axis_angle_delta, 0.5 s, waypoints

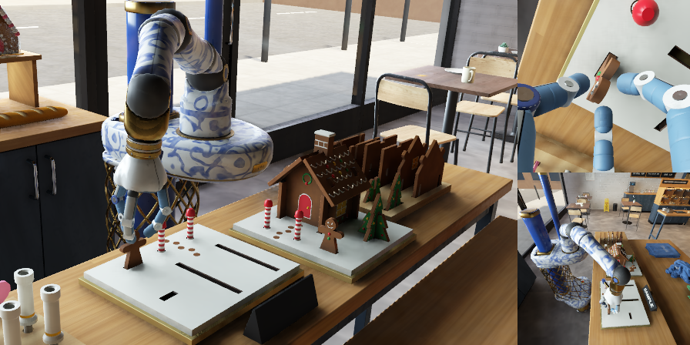R 388 -525 95, -10 -3 -99, 99 2 -10, 29, tips 0 -23 147, 19 11 147, -20 11 147. Base. Camera 1176 -1193 573, -58 75 -33, 78 63 6

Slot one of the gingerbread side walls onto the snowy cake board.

position: -0.4 9.7 3.1; rotation: 0.92 -0.39 0.02 0.5; gripper: 3.0; thumb: 0.0 0.0 0.0; index: 0.0 -0.1 0.0; middle: -0.1 0.0 0.0
base: 0.0 0.0 0.0
